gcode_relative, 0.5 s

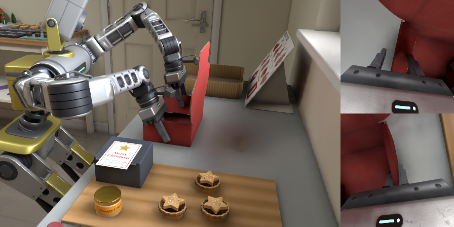R 440 -180 24, 45 -8 -89, -18 -98 0, 9. L 481 40 63, 28 -4 -96, -18 -98 -1, 58. Base. Camera 508 -1034 480, -6 91 -40, 100 8 2

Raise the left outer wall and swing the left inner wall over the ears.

T1 G91 G1 X0.0 Y0.0 Z0.0 A0.0 B0.0 C0.0 S0.0
T2 G91 G1 X-0.5 Y-1.0 Z-25.3 A-1.8 B-10.2 C0.3 S58.2
